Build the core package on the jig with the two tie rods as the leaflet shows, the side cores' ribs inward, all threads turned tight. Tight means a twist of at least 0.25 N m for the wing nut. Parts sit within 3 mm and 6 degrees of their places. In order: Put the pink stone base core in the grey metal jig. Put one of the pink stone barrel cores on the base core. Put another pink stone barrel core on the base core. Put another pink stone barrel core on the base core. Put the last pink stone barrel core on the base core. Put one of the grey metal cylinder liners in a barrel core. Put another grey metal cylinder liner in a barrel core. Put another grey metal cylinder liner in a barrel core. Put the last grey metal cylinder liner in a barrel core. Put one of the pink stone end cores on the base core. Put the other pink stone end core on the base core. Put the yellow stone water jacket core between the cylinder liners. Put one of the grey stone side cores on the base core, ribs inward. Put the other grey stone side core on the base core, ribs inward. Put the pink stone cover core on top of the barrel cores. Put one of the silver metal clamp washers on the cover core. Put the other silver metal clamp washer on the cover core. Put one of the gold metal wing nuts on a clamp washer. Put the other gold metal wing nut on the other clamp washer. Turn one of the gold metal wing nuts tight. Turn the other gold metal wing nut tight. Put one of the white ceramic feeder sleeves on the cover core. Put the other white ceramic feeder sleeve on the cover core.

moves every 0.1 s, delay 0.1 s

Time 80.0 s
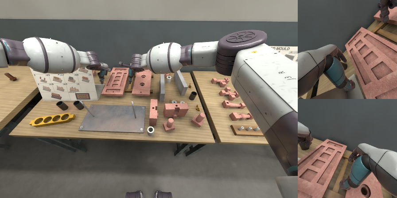C551 R463633413469595502503499600056t522506653i522610655m508554593e575543334 L408633415472596502497501400056t521494653i521390655m508446593e366526302 E500551

R500522499 L496520501501501500500e495524497
R501521500 L498520500
R501516500 L500515499
R501510500 L501508500
R504504500
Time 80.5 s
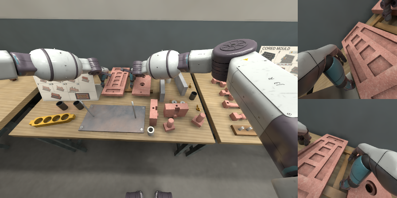C551 R464644413469595502503499600056t522506653i522610655m508554593e574549333 L406643414472596502496501400056t521494653i521390655m508446593e364536301 E500551

R508502499
R512500500
R515500499
R518500499t497500500
R520500500 L500500500
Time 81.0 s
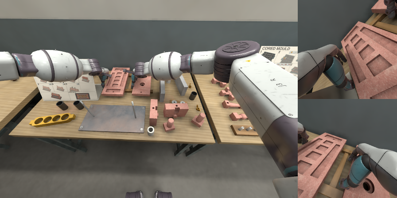C551 R468645413469595502504499600056t526506653i522610655m508554593e578550333 L406644415472596503496502400056t521494653i521390655m508446593e365536301 E500551

R521500501t494500500
R520500501t493500500
R516500501i498501500
R511500501i497501499
Rt497501500
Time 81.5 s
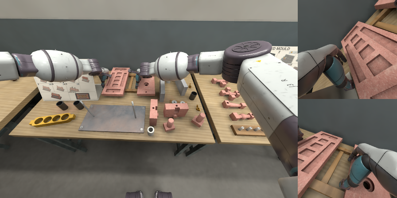C551 R475645412469595502503499600057t522505653i523610655m508554593e584549331 L406644415472596503496502400056t521494653i521390655m508446593e364537301 E500551

Rt499505500i499496500m500500499
Rt500509500i500492500m500499496
hold
R505501501t499504500i499497500m500500496
Rt499500500i499501500m500500496
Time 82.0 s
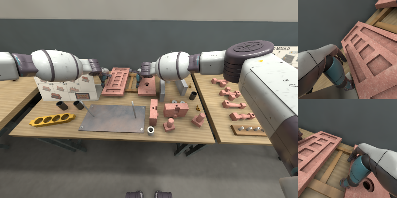C551 R476645412469595502503499600048t523511654i523605655m508554589e585549331 L406644415472596503496502400056t521494653i521390655m508446593e365537301 E500551

R506501501t498497500i498502500 L503500500500500498500
R510502501i498502500m500501498 L509500499499500496500
R512503501t497497500i498502500m500501501 L512500499499500495500
R512502501i498503500m500500502e505497499 L512499499500500494500
R509502500t497497499m500500503 L514499500500500492500
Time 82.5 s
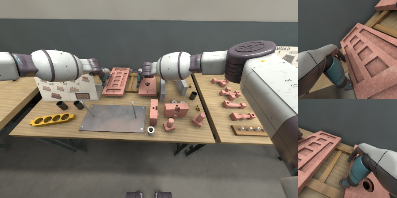C551 R478645413469595502503498600050t524510654i523606655m508554586e587549331 L409644414477597502497501400056t520494653i520390655m508446593e365537301 E500551

Rm500500503 L517498500500500490500
R504502501499501500500 L519498500500501490500t503500500i502500500
R500502501499501499500t499499500m500500502 L520498501500501490500i503500500
R497501500500501497500 L520498501500501489500t505501500
R494500500500500496500t500499500i500502499m500500503 L521498500500501488500t507500500e499501499
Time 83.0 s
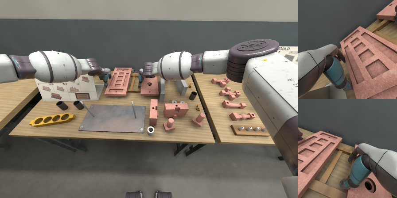C551 R480645413470595502504499600054t521507653i522609655m508554590e587548331 L415644414492600501498501400056t517494653i520390654m508446593e363539299 E500551

R493500500500500495500 L519497500500501489500t508500500i503500500
R501500500500500500500i500501500 L500499500500500501500t510501501
Lt512500501
Lt509500501
Lt503500500i498500500
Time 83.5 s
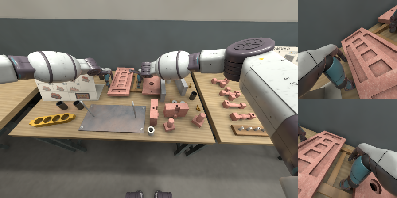C551 R479645413473596502504499600056t521506653i522610655m508554593e585547331 L418644414500600500498500400056t522495653i523390654m508446593e363539299 E500551

hold
Rt500502500i500501500
R498503503500500502500i500497500
R496507507500500504500t500505500
R494512510t500501500i500501500
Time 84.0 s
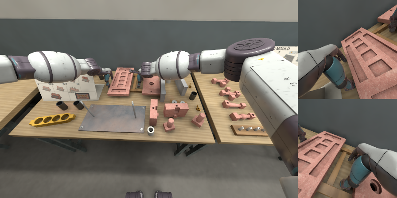C551 R478646413472596502504499600054t521507653i522610655m508554593e585548331 L418644414499600501497501400056t522494653i521390654m508446593e362539299 E500551

R492514510i500499500 L501500500
R492511507 Lt503500501
R494507503
R495507501
R495507500501500501500t503503501
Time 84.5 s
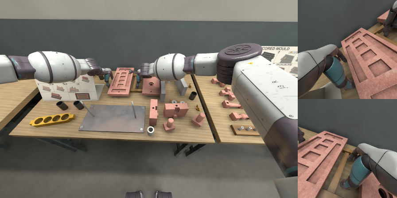C551 R475650417470595501503500600054t519507653i522608655m508554593e580552333 L418644414499600501497501400055t522493654i521390654m508446593e362539299 E500551

R494507500t504503501
R494507500t505504501
R494507499
Lt504501499
Rt505504501i501501500 Lt504502499
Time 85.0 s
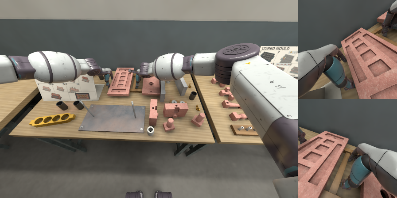C551 R474650418469595500503501600054t519507653i521607655m508554593e578552333 L418644414499600501497501400055t521493654i521390654m508446593e362539300 E500551

Rt503505501i501497500
Rt502508500i501493500m500500497
R496506499502500500500t502510500i501491500m500499496 L502500501500499498500
R496504499 L504500501500500496500
Rt502508500i501497500m500500496 L508500501500500494500
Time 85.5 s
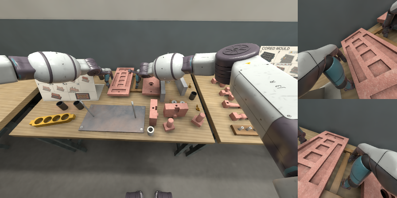C551 R473650417469595500503501600050t519508653i520603654m508554590e578552333 L418644414501600501497501400056t520494653i521390654m508446593e362540299 E500551

Rt502505500i501500500m500500496 L511499502499499493500t506502501
Rt502504500i501501500m500500496 L513499501499499492500
Rt502503500i501502500m500501498 L516499501500500491500t512501501
Rt502502500m500501500 L519499501500500491500t515501501i502499501
Rm500500502 L520499501500500491500t520501501
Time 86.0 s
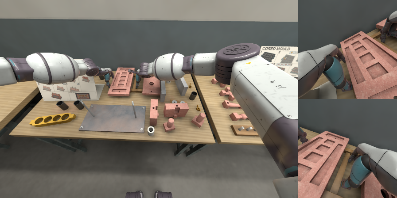C551 R474650417470595501504501600050t519509653i520603654m508554584e579552333 L422644414512599500497501400057t510495652i519390654m508446593e361541298 E500551

Ri501503501m500500503 L520498501500499492500i503500501
Rt502501501i501503500m500500503 L519498501500499494500t526499502i504501500
Rm500500503 Lt528498503
Ri501503500 L517498502t533497503
R498501499502499499500i501504500m500500502 Lt536496503i504502501
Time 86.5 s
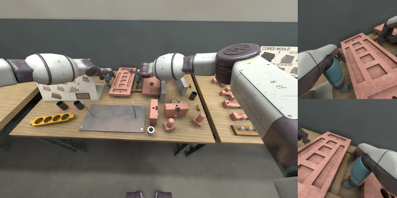C551 R474650417470595501504501600050t518508653i520603654m508554589e579552333 L424644414519598499495500400059t504497651i520389654m508446593e361542297 E500551

R502498499502499498500t503499500i501505500m500500503 L516498501t539494502
R501494494503499496500t503497500i501506500m500500503 Lt541492502
R497492488503500495500t504497500i501505500 Lt540490501i503501500
R493491486502500495500t506496500i502503500m500500501 Lt539488500
R492493489501500496500t508496501 Lt538487500i501500500
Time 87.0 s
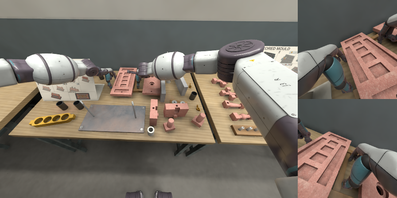C551 R476647414476597503504498600053t514509652i520610654m508554592e580549332 L425644414519598499493501400061t512500652i524391655m508446593e361542297 E500551

R494494493t513495501 Lt537485500i498500500
Rt515495501 Lt518491500i498499500
Rt507498500 Lt511493499
R497500498 Lt509493500i499499500
Rt507498500i500499500 Lt507494500
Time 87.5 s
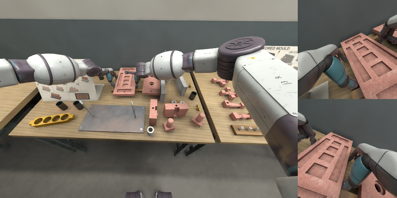C551 R474646412479598504503497600055t519507653i522611654m508554593e578547333 L427644414520598500495501400056t535494653i522390655m508446593e361543298 E500551

R500499500498499500500t508494500i500502500 L504498500500495498500t505497500i499497500
R504499502497497500500t509492501i499503501 L505498498500493498500t503498500e499499499
R504499502498497500500 L504498498500493499500t502499500
Rt507494500i500501500 Lt501500500
Rt504497500 Lt499501500
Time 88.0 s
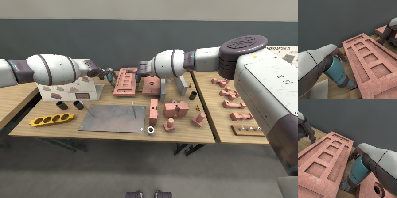C551 R476646413480598501499499600062t524501654i521614655m508554593e579546333 L428644413522598501502501400056t530493654i521387655m508446593e361542297 E500551

Lt497502500
Rt502498500 Lt496503500
Rt501499500 Lt497503500
R499499500 Lt497503500
R497499500t500500499 L502501500t497503500
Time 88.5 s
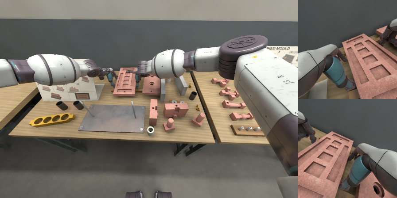C551 R476646413479598501499499600063t524501654i521614655m508554593e579546333 L428643413522598501503501400059t524495654i521387655m508446593e361542297 E500551

R495499500 L505501500
R493499500t501500500 L507501500
R492499500t502501500 L507500500
R490499500 L508501499t502502500i500499500
R489499499i501500500 L509501499t504497500i501504500m500500499
